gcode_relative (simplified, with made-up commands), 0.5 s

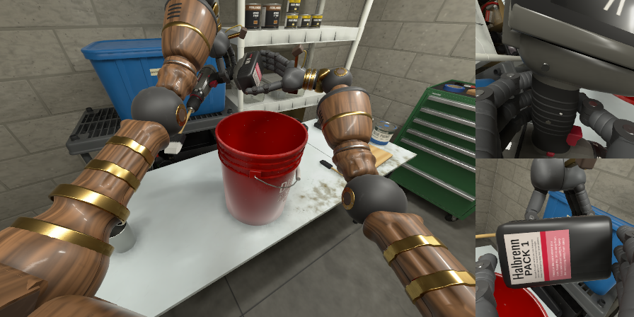R 767 126 1257, 14 99 -1, 89 -12 45, 126, tips 0 -75 145, 23 74 147, 0 74 147, -23 74 147. L 798 238 1241, 39 -17 -90, -91 -19 -36, 37, tips 0 28 145, 23 -25 146, 0 -27 146, -23 -27 147. Head 15 38. Camera 137 23 1411, 76 20 -62, 26 -97 0

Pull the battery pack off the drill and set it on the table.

T1 G91 G1 X2.3 Y13.4 Z-0.6
T2 G91 G1 X0.0 Y-0.2 Z0.3 A0.0 B-0.2 C0.0 S21.8
T2 M100 (thumb) 0.0 -0.6 -1.2
T2 M100 (middle) 0.0 -1.0 0.3
